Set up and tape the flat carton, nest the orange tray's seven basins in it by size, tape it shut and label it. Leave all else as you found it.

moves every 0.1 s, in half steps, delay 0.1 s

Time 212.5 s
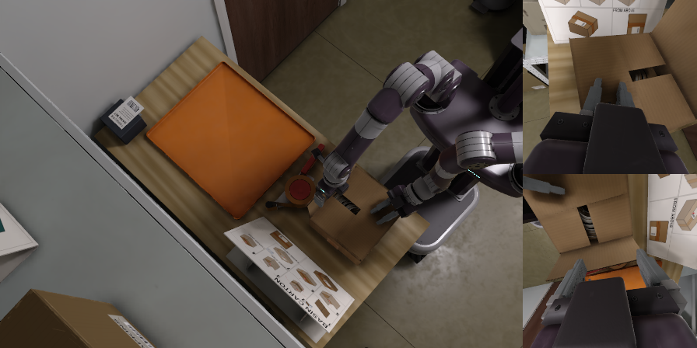C572 R523897356496600494429493430094e566798394 L564927339426558466458500591030e616825359

R460536530
R483554519
R512554495
R536538472
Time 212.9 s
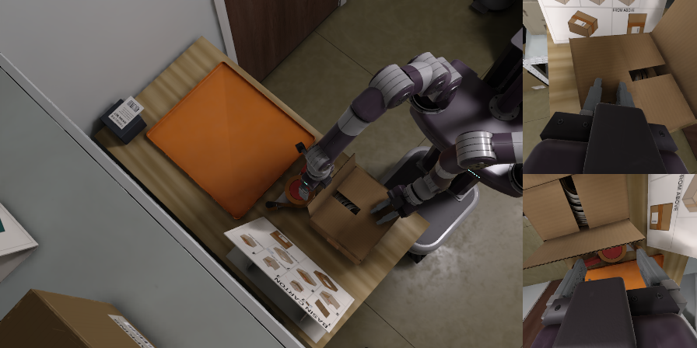C572 R515906361496600494429493430094e560803393 L564927339426558466458500591030e616825359

R553520453
R561510445
R561518441
R557528443
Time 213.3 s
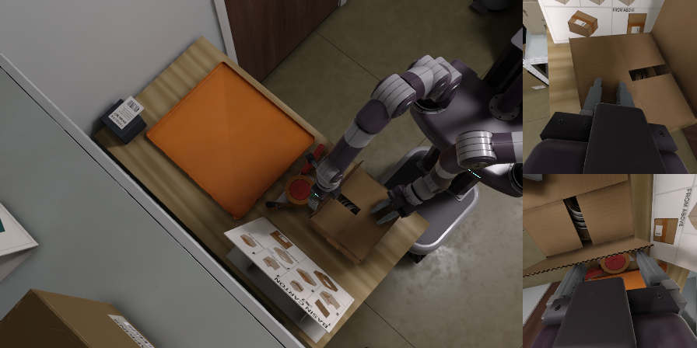C572 R525910351495600495429493429094e565805386 L564927339426558466458500591030e616825359

R555542449
R549552455
R536556466
R525556477
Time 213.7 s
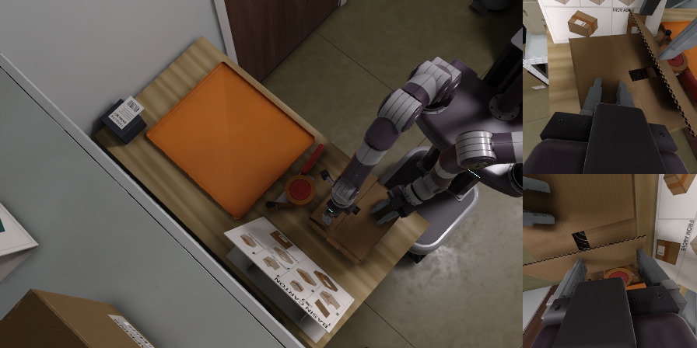C572 R535919341495600495430493429094e567811378 L564927339426558466458500591030e616825359

R519552485
R513542491
R506522496
hold
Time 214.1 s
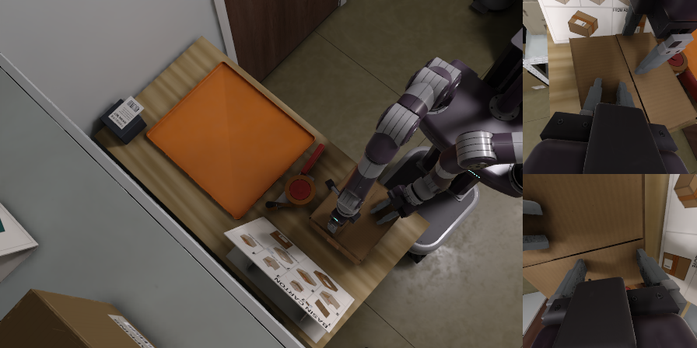C572 R537928339496600495430494429094e566816374 L564927339426558466458500591030e616825359

hold
L502502498500500498540
L502490502500498498540
L498478506500492500540
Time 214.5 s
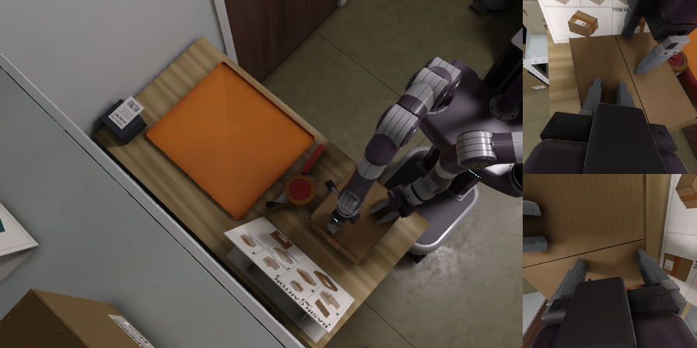C572 R537929339496600496430494429094e566816374 L564927339426558466458500591060e616824360

L487480515498480502524
L478492527498470504500
L474498535496464506500
L476500535496464506500
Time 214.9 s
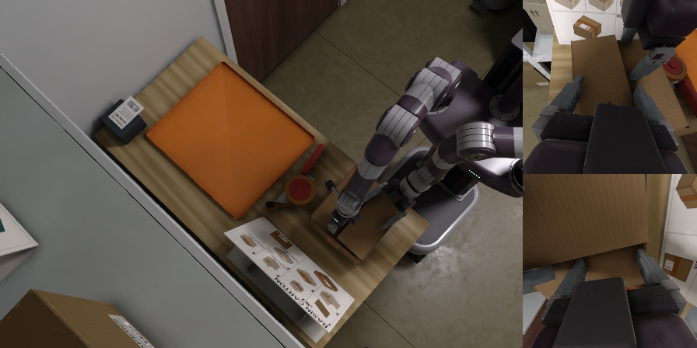C572 R537929339496600496430494429094e566816374 L561924343431556454444500583094e614825370

L478504535498466504500
L482510529500472504500
L493518520500484504500
R502500500 L501524510500494502500
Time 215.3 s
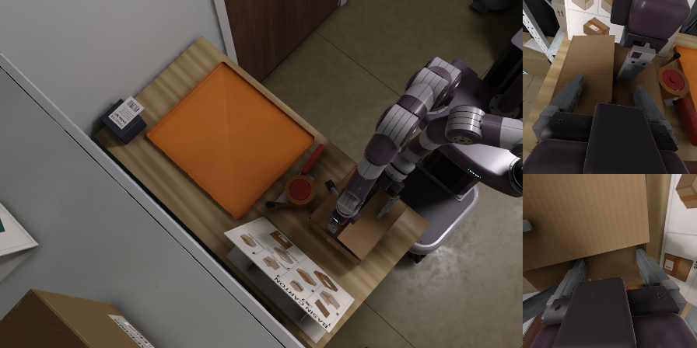C572 R537929339496600496430494429094e566816374 L556925350442553438427500569094e611830380

R491468510 L504520502
R481436521498498504500
R474442531498486508500 L506510498
R472474534497474514500
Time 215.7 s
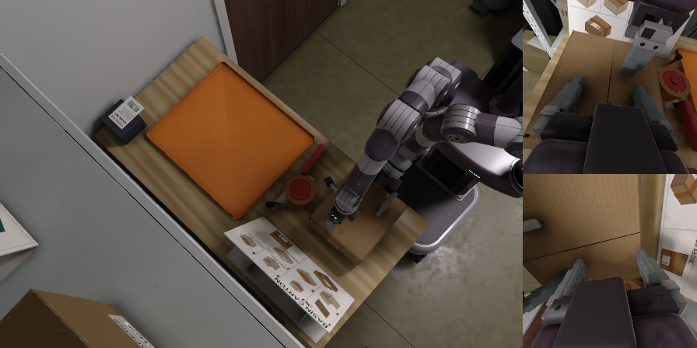C572 R535921341495600494431492428094e567810379 L556927351442551437426500568094e611832381

R470492536499466516500
R472496536499466516500
R474496535499466516500
R474496535499466516500
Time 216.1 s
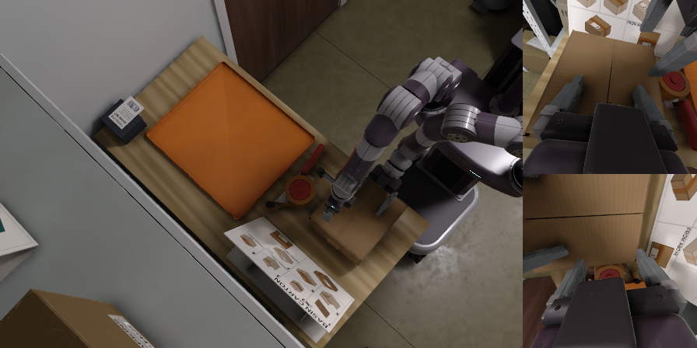C572 R529919349486598490451484414094e566807384 L556927351442551437426500568094e611832381

R474494537499466518500
R474494535499466518500
R474494535499466516500
R474496535499466516500
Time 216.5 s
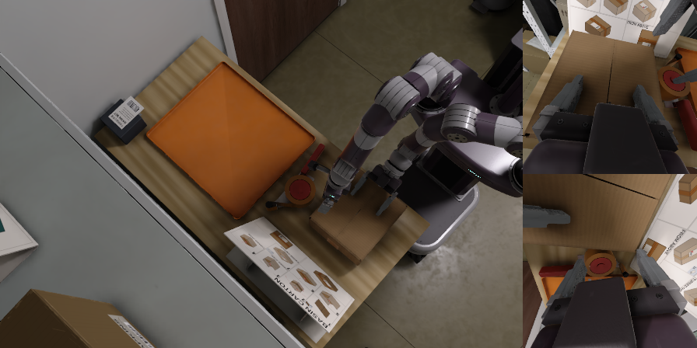C572 R523918357477596485476479405094e564804390 L556927351442551437426500568094e611832381

R472496534499468516500
R472496534499468516500
R472494534497466516500
R474496535497466516500
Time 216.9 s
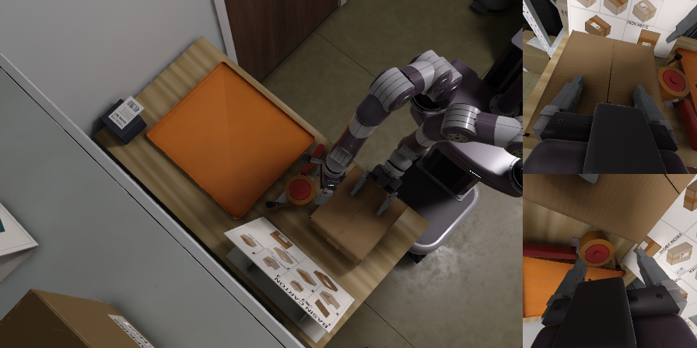C572 R517918364470593478502477403094e560803395 L556927351442551437426500568094e611832381

R482504537501466514500
R490512537503466512500
R498520540505466510500
R502526542508464508500
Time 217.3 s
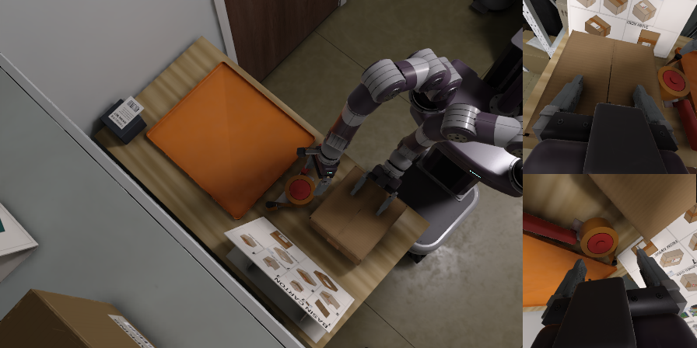C572 R513920372468590470529479406094e555805401 L556927351442551437426500568094e611832381

R503528544510464507500
R503528544510464507500
R504528542508466508500
R502528542508466508500
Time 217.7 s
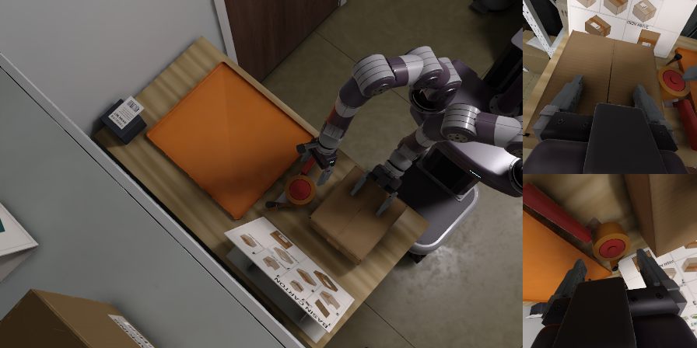C572 R514926382471590468554487417094e550809408 L556927351442551437426500568094e611832381

R503530544510466509500
R503530544510464507500
R501528544510464507500
R502526542508466506500
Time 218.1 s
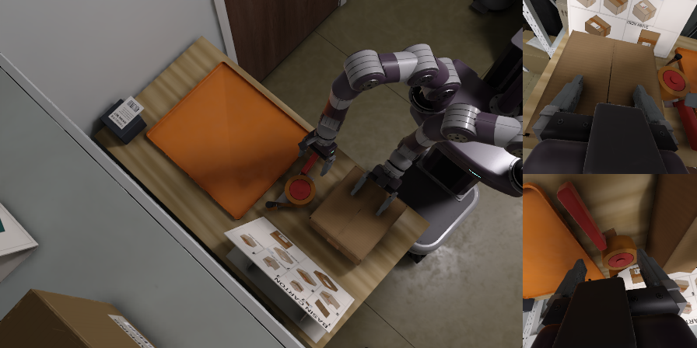C572 R514932391475591467574496433094e545814414 L556927351442551437426500568094e611832381

R503516526506480504500
hold
R502500498
hold
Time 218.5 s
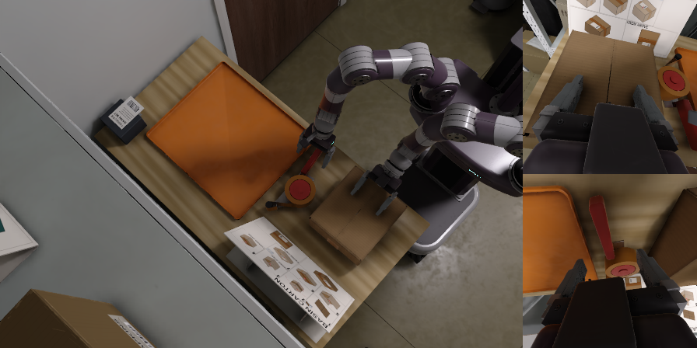C572 R514935396477591467582500442094e544816417 L556927351442551437426500568094e611832381

hold
hold
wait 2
R500500500
hold
